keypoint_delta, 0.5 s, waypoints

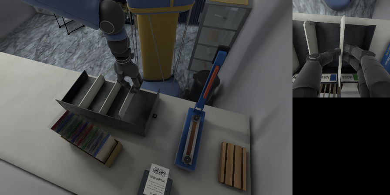R -101 597 441, 4 100 -2, 94 -5 -33, 0, tips 0 -10 176, 15 10 177, -15 10 177. Base. Camera 756, -4 84 54, 100 5 0

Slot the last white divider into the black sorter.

R494505490505499499505499499t500519491i500486494m500485493 B500500500
